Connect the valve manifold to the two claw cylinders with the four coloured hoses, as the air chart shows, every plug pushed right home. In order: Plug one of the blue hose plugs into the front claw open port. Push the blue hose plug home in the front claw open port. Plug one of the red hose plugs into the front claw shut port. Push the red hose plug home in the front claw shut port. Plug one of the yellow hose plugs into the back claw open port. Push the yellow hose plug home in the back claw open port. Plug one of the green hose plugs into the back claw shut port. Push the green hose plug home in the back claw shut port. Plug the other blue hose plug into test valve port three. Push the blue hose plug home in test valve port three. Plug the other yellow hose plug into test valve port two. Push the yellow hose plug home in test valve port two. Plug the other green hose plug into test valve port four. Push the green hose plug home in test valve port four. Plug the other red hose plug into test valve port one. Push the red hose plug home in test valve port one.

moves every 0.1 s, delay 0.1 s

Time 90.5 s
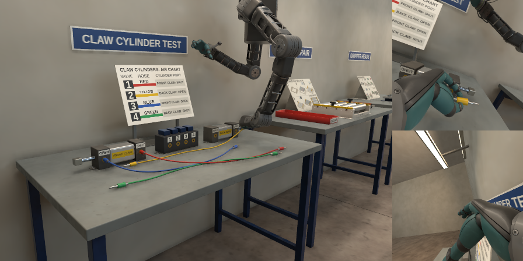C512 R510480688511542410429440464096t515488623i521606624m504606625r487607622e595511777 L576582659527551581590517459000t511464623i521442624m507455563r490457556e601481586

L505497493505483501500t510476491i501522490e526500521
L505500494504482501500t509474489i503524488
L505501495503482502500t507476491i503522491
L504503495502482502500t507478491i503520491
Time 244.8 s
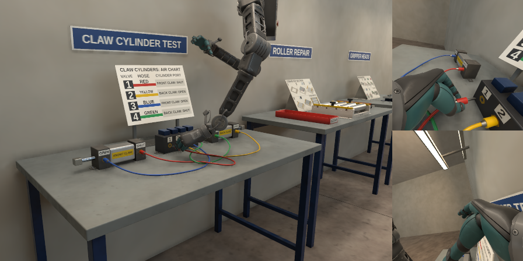C512 R510475688511542410429440464096t515488623i521606624m504606625r487607622e595505777 L482593578451570552573499569004t517468625i516442625m506455563r490456556e564483581

L495500504497504497500
L496500504497504497500
L498500503
hold
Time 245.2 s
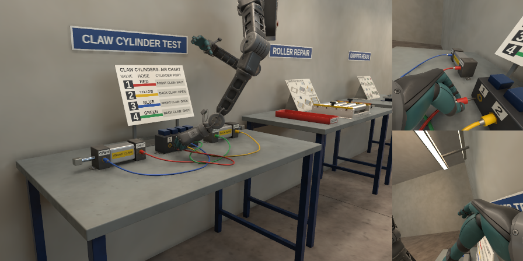C512 R510475688511542410429440464096t515488623i521606624m504606625r487607622e595505777 L480594580457574552577500564004t517468625i516442625m506455563r490456556e563482580

hold
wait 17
L498500500
L496500501501502501500t499485495
L495500503
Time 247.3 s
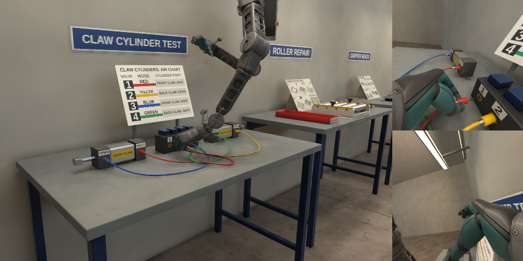C512 R510475688511542410429440464096t515488623i521606624m504606625r487607622e595505777 L480594580457574552577500564004t517468625i516442625m506455563r490456556e563482580

L495500504501501501500
L497501504
L497501504
L496500504
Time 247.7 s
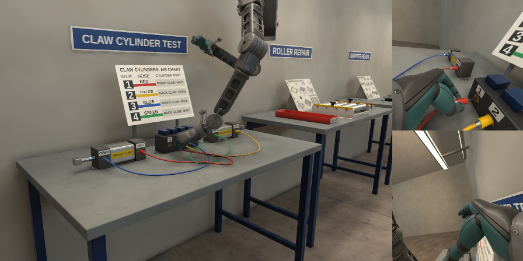C512 R510475688511542410429440464096t515488623i521606624m504606625r487607622e595505777 L478594582457573554578500563004t516467624i516442625m506455563r490456556e560483581

L496500504
hold
hold
hold
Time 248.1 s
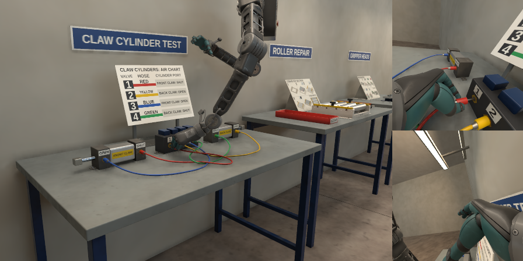C512 R510475688511542410429440464096t515488623i521606624m504606625r487607622e595505777 L477594583457573554578500563004t516467624i516442625m506455563r490456556e560483582

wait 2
L498500502t501484495
L496500504
L494501505
L494501505t502482494i503516494
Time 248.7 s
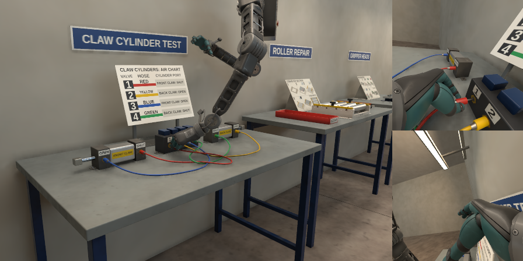C512 R510475688511542410429440464096t515488623i521606624m504606625r487607622e595505777 L476594584457573553578500563004t515467624i516442625m506455563r490456556e560483582

L494500506t503478492i504520492
L494499508t504475490i504523490
L494498509t505472489i503526488
L494498509t507469486i501528485
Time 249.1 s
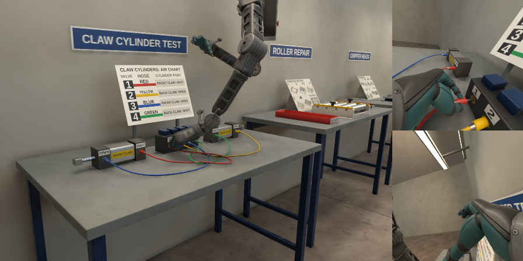C512 R510475688511542410429440464096t515488623i521606624m504606625r487607622e595505777 L476594584457573553578500563003t512467624i519444625m506455563r490456556e560483582

L494500508t509467484i504530483
Lt511466484i506530484
L494501506i506529484
Lt512467485
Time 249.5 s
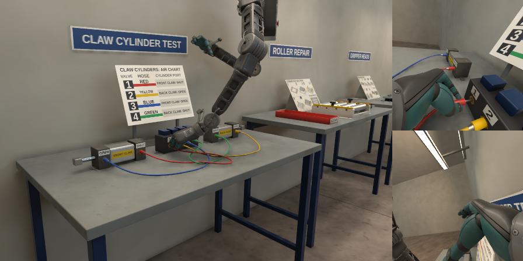C512 R510475688511541410429440464096t515488623i521606624m504606625r487607622e595505777 L476594585457573553578500563002t511467624i516444625m506455563r490456556e560483582

L495501507
hold
hold
L498501503
L500501500t513466484i506528485
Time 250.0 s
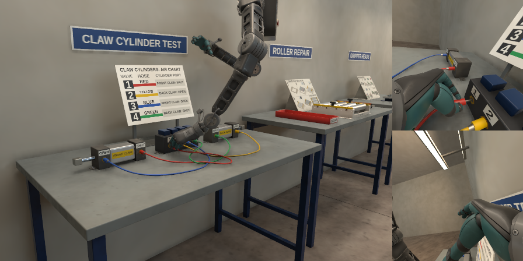C512 R510475688511542410429440464096t515488623i521606624m504606625r487607622e595505777 L476594584457573553578500563003t512467624i516444625m506455563r490456556e560483582

L501501500
L500499501
L500501503t498472487i505525486
L498501504t498472486i506527485
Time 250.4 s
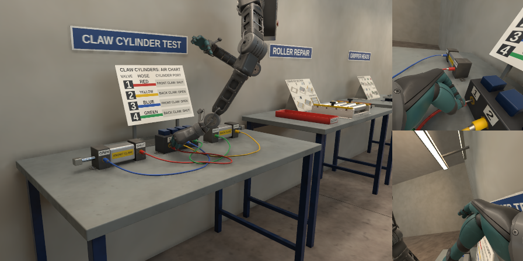C512 R510475688511542410429440464096t515488623i521606624m504606625r487607622e595505777 L476593584457573554578500562000t522461623i517448624m506455563r490456556e560483582

L497503505
L497505505t498475488i505523487
L498505507t497480491i504517491m500500501r500501501
L498503508t496486494i502512494
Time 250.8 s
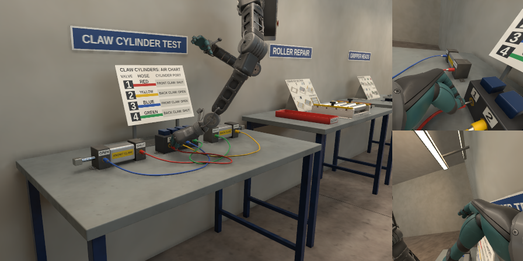C512 R510475688511542410429440464096t515488623i521606624m504606625r487607622e595505777 L475592584457573554578500562000t522460623i517451623m506455563r490456556e560483582

L498503509t495491497i501507497m500501502r500501502
L498502508t495497499i500502499m500501503r500501503
L500502504t494499500i498501500m500501504r500501504
L501505502t496496500m500501509r500502507
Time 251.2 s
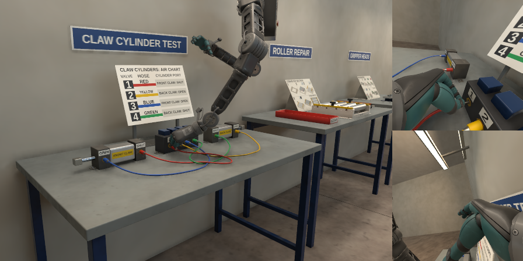C512 R510475688511542410429440464096t515488623i521606624m504606625r487607622e595505777 L474592586457573554578500563000t520460623i517449624m506456565r490458558e561483582

Lt496496499m500500506r500501505
Lm500500503r500501502
Lt497494498i501503499m500500499
Li501502499r500500499
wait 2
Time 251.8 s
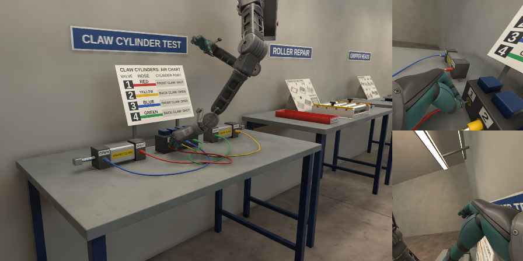C512 R510475688511542410429440464096t515488623i521606624m504606625r487607622e595505777 L474592586457572554578500563000t520462624i517449624m506457571r490460563e561483582

L500504501
Li500504498m500500499
Lt496498499i499499500m500500501
L501504501t495506500i498490501m500500502r500500502
Lt495512501i498484502r500500503
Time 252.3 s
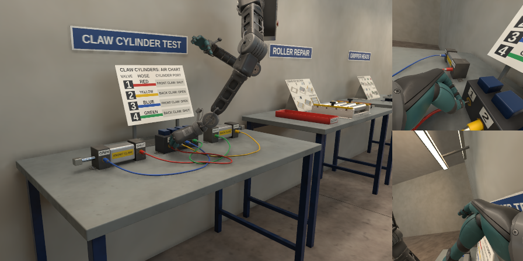C512 R510475688511542410429440464096t515488623i521606624m504606625r487607622e595505777 L474593586457572554578500562000t520462624i517449624m506457571r490459563e560483582

Lt495513501i498484502m500500502
Lt495513501m500500502
Li500497500
Lt499501500
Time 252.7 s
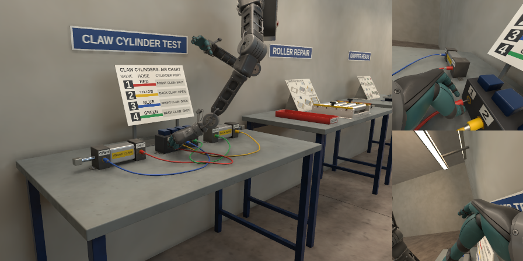C512 R510475688511542410429440464096t515488623i521606624m504606625r487607622e595505777 L474594586457573554578500563016t515475625i515432626m506457574r490459566e560484583

Lt500498500
hold
L501499498
L508496491
L516491484
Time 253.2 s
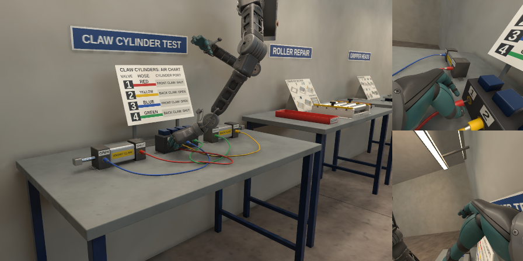C512 R510475688511542410429440464096t515488623i521606624m504606625r487607622e595505777 L475593586457573554578500563016t514475625i515432626m506457574r490459566e560484582

L520489480
L518490482
L511494490
L504498496
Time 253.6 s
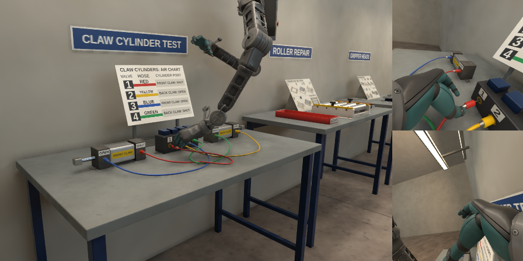C512 R510475688511542410429440464096t515488623i521606624m504606625r487607622e595505777 L482589578457573553578500563016t514475625i515432626m506457574r490459566e564478577

hold
hold
hold
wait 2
L496505506502496502500
